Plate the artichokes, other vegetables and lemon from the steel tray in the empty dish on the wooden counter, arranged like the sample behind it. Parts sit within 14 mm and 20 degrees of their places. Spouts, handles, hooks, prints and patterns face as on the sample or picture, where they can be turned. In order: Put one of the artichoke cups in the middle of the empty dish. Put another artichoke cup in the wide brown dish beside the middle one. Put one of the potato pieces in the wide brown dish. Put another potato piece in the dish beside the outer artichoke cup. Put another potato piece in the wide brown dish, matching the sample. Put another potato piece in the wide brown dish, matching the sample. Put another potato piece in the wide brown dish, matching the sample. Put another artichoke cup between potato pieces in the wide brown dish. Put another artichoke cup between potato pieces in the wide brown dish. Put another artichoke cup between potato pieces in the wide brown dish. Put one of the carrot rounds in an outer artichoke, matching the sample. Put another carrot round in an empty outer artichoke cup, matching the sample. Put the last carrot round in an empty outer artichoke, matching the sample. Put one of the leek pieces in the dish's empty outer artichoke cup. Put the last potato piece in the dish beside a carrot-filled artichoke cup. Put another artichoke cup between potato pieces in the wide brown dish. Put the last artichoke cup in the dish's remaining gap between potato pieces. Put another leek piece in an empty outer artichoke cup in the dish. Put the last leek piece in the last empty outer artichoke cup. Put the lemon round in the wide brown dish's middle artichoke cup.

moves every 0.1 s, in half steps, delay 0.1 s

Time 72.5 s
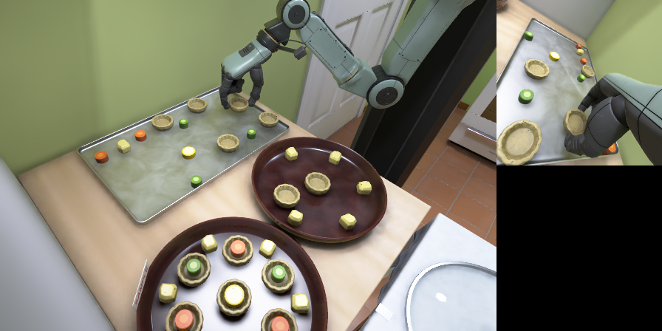C545 R501617431497600499405497469032t520520648i520590650m508553584r486548575e602607445

R543454455500486500500
R558466441498484499500
R564480433498484499500
R566490432498484499500
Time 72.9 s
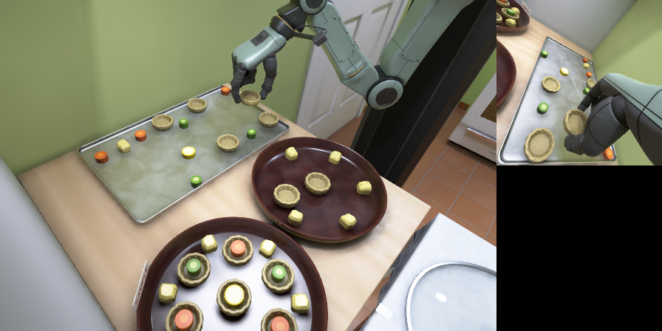C545 R510607422496600499408496460032t520521649i520590650m508553580r486549572e602607444

R567496430498484499500
R568500432500484497500
R567502433500484497500
R566502432498484499500
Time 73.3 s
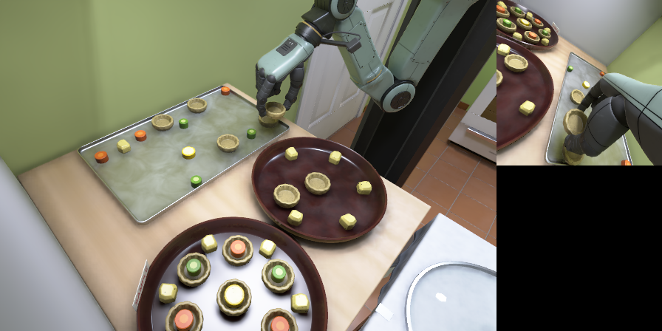C545 R527605405497600499415497448032t520521649i520590650m508553580r486549572e612609442

R566506432498484499500
R564510433498484499500
R558516441498484499500
R548520451498486499500
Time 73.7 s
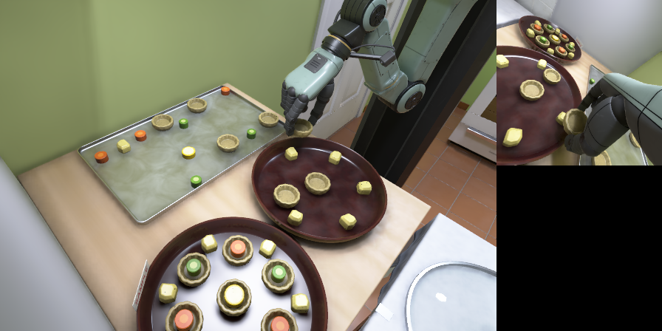C545 R539606392497600498420497440032t520521649i520590650m508553580r486549572e617609443

R530524468498488499500
R516526482498490499500
R508516493
R501504498
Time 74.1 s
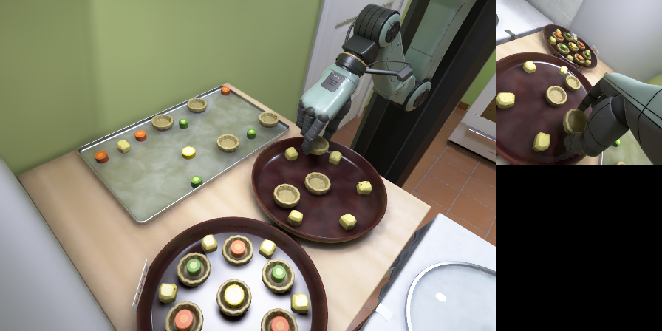C545 R547611384498600498426497432032t520521649i520590650m508553580r486549572e623609446

hold
hold
R500518500
R500536500500498500500
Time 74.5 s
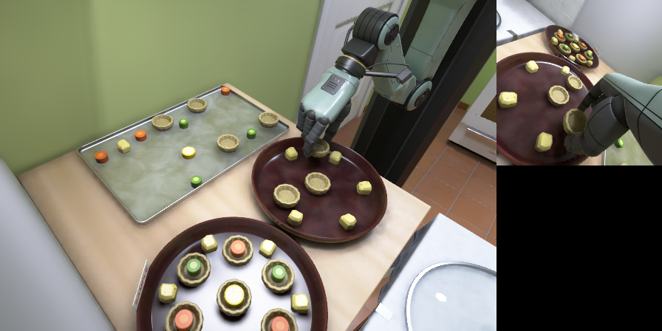C545 R547612384498600497427497432032t520521649i520590650m508553580r486549572e623609447

R500538500
R499528502t500504500i500496500r500501499
R499518502t500501500i500499500r500500499
R500508500t500499500i500501500r500499500
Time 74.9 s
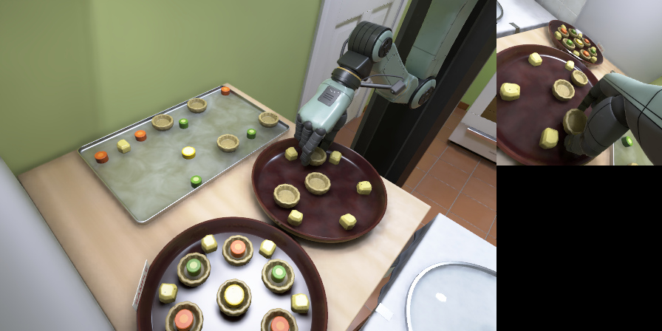C545 R547619384498600498427497431032t520521649i520590650m508553580r486550572e627609449

Rr500499501
Rt500499500i500501500
Rt500499500i500501500
Rt500497500i500503500
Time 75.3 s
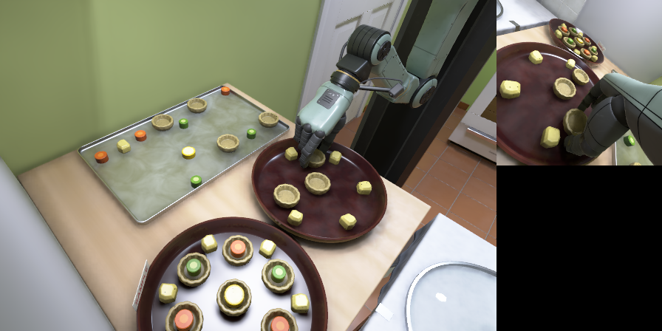C545 R547620384498600497427497431034t519519649i520592650m508553580r486549572e628609450

Rt500495500i500505500m500500503r500500502
Rm500500506r500500505
Rm500500507r500499506
R500496500t500499500m500500506
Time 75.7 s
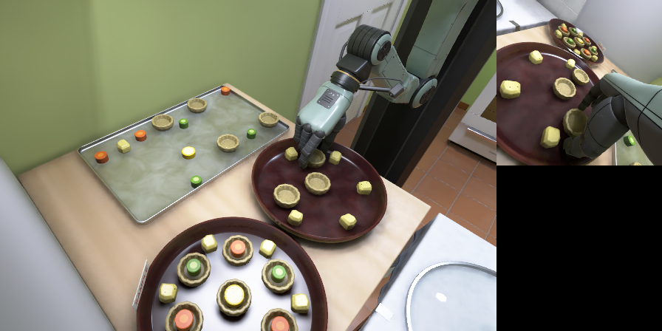C545 R547620384498600497427497431040t519515649i520597650m508553583r486549574e628609450

R500480500r500500503
R494462501
R474450505500504500500m500500501
R450448509500506500500t500499500i500502500
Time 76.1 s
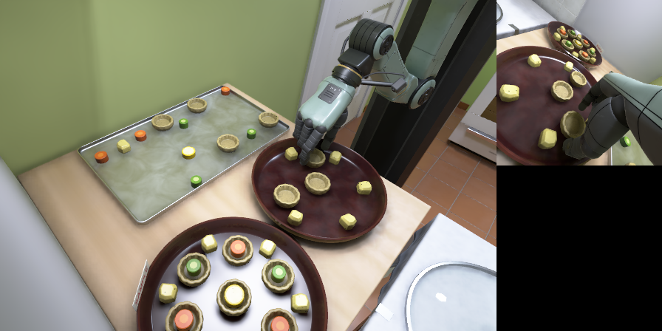C545 R547616384498600497427496431042t519514649i520597650m508552589r486548579e626609448

R425460512500508500500t500497500i500504500
R407476516500508500500
R400486518502508501500t500498500i500502500
R398494520502508501500
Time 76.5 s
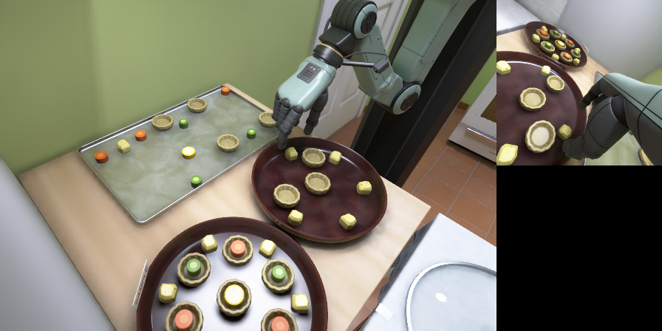C545 R531607387498600497424496436045t519512649i519601650m508552589r486549580e610608440

R398500520500508500500
R400504518500508500500
R408508517500510503500
R423512514500510503500
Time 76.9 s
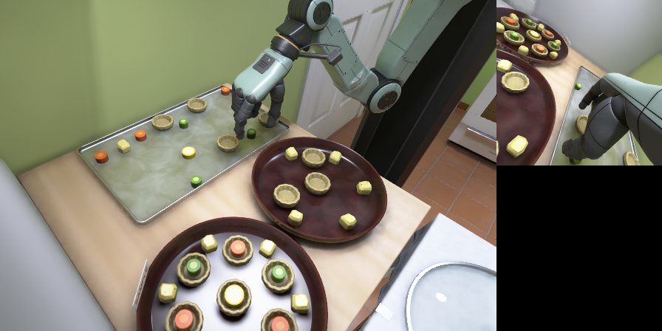C545 R508607391499600497420497440046t519511649i519601650m508552589r486549580e593605436

R447516510500508503500
R468518505
R486514502500502503500
hold
